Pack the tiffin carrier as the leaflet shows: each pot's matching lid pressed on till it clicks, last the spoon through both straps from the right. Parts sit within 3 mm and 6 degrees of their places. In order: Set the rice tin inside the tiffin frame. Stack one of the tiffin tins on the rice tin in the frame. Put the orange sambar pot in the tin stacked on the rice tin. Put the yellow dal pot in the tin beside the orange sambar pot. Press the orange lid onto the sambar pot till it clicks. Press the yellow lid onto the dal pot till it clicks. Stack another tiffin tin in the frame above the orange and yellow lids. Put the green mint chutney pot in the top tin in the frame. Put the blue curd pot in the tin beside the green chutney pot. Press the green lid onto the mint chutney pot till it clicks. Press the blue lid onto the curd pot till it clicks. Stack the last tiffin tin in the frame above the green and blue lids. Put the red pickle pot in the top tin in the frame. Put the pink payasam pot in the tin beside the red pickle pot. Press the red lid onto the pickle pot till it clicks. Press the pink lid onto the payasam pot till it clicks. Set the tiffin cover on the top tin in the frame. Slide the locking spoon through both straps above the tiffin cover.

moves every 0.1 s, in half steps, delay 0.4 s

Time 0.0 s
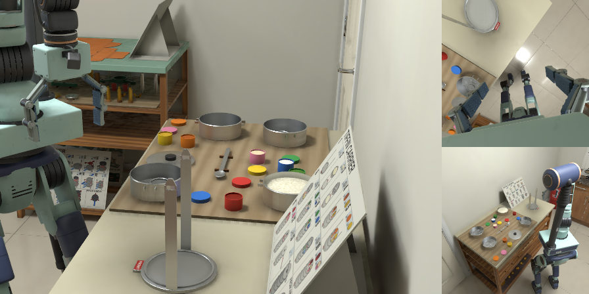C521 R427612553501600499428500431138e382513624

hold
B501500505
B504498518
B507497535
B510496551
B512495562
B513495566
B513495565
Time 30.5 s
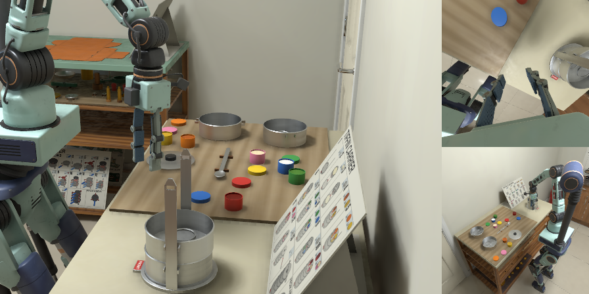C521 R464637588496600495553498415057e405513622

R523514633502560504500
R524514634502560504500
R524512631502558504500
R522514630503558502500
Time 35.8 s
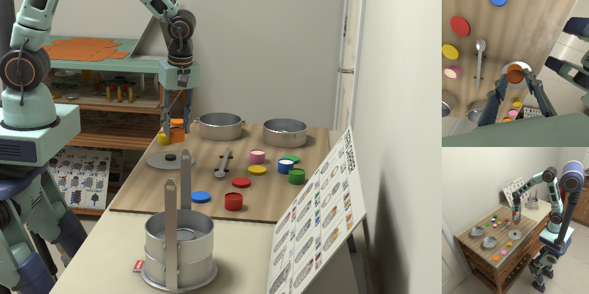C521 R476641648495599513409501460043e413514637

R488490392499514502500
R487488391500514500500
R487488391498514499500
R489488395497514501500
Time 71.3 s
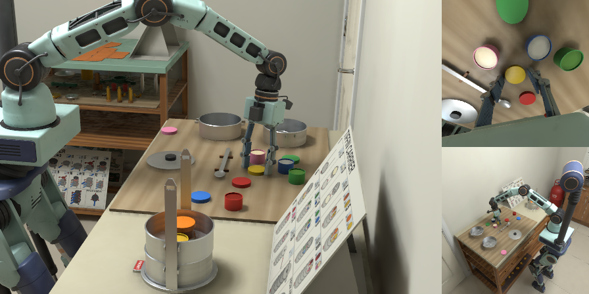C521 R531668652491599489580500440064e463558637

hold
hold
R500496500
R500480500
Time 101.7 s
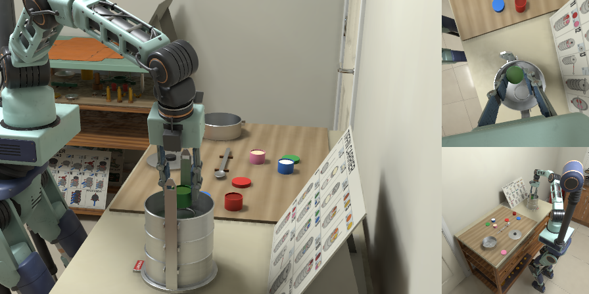C521 R486635532503596527599500486042e419549570

hold
hold
R500500500500500500514
hold
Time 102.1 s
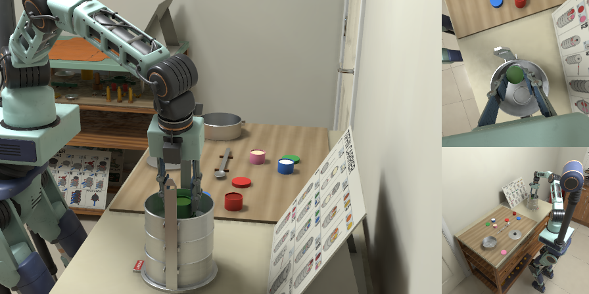C521 R486639532504596527599500486042e419550570

R500498500
R500496500
R500480500
R500458500
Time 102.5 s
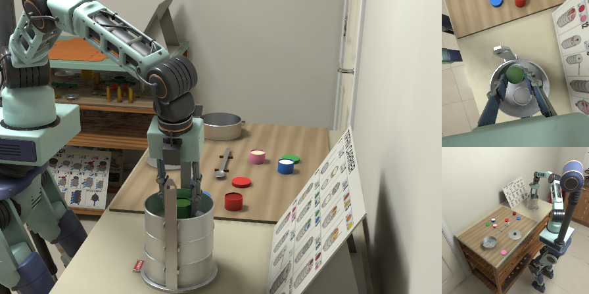C521 R486639532504596527599500486050e419550569

R501430503
R500410507498500499500
R501402519497500501500
R504400530495500501500
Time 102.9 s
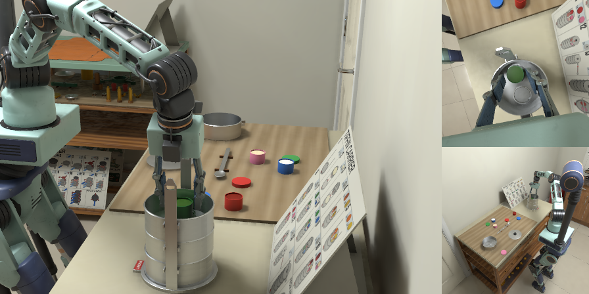C521 R486636532504596527599500486056e419550570

R510408543495500501500
R515418557495500501500
R529450574494498503500
R542486587492498502500
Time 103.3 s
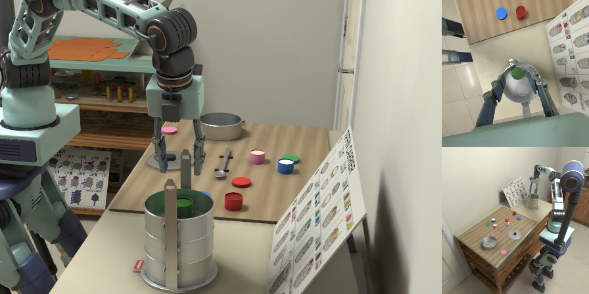C521 R486617535504597525599500486056e417543574

R550516586492500502500
R549530584493500500500
R551536585495500501500
R552538586495500501500
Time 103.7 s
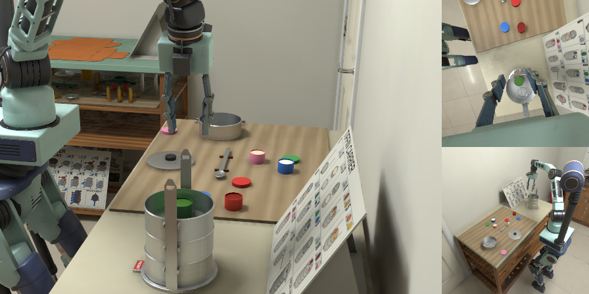C521 R490603549503598520599500487056e417533584

R553538584493500500500
R551538585493500500500
R551538585493500500500
R552538583493500500500
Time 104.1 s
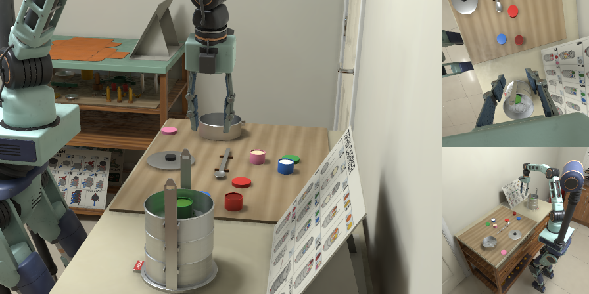C521 R501609568501599515599500487056e420529593

R551538585494500499500
R551538585494500499500
R551538587493500500500
R552538586493500500500
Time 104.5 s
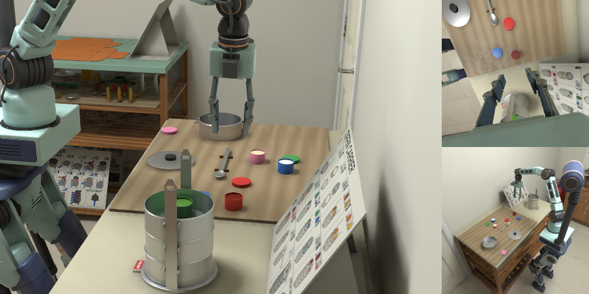C521 R512618587501600509599501486056e427529600

R552538586493500500500
R552538583491500499500
R551538585493500500500
R552538586494500499500
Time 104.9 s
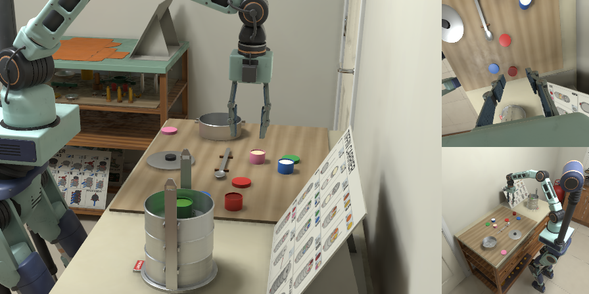C521 R524627608500600503599501486056e440534609

R552538583494498499500
R552538586493498500500
R551536585
R546534577497500498500
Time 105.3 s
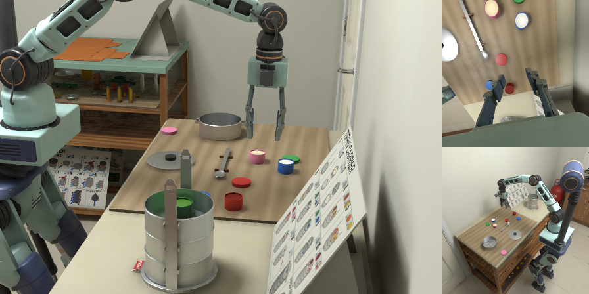C521 R534634624499600498599501486056e448541617

R538530563
R531524550498500499500
R523516536
R515510522
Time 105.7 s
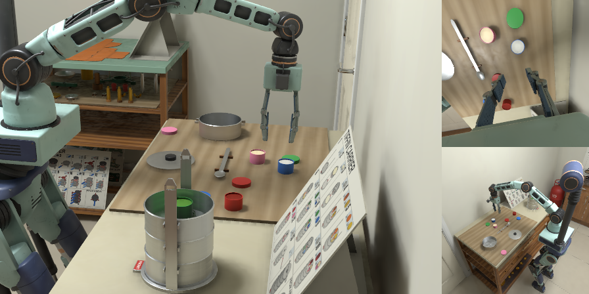C521 R545642643498600494599501487056e460554629

R507504508
R502502504
hold
hold
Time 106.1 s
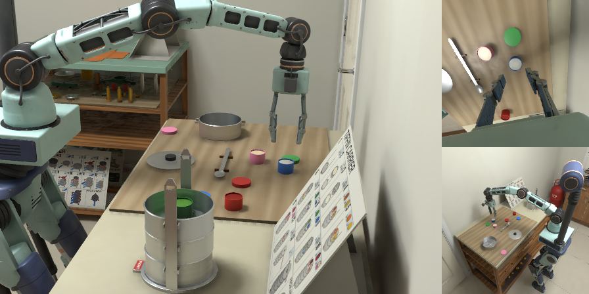C521 R550647653499600493599501487056e466566639

hold
R500516500
R500534500
R501550498
R501556498
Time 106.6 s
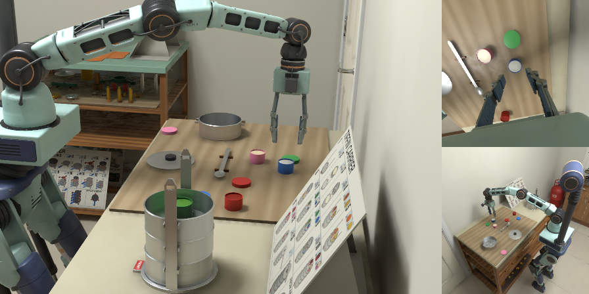C521 R551647653499600493599500487056e466567640

R500550500
R501538503
R499528502
R500520500
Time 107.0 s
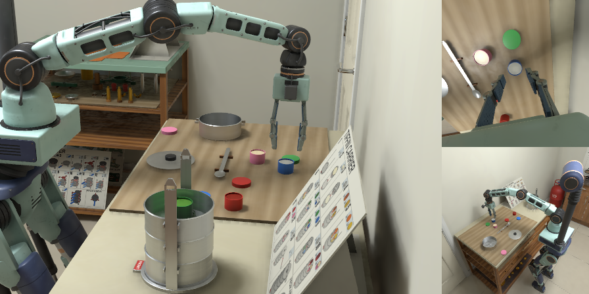C521 R551654653499600493599500487056e467569639

hold
R500502500
hold
hold
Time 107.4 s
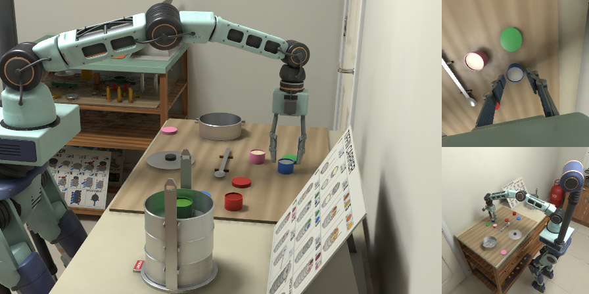C521 R551663654499600493599500487056e468573639

R500498500500500500482
hold
R500500500
hold
hold
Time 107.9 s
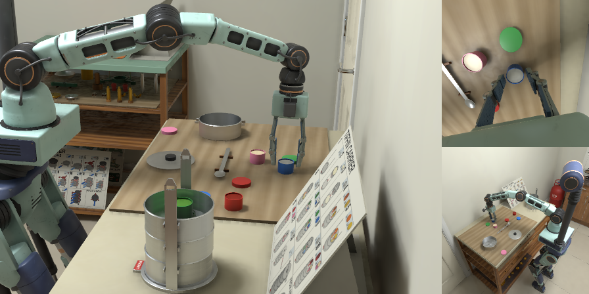C521 R551664653499600493599500487056e468573639

hold
R500498500
R500480500
R501456498
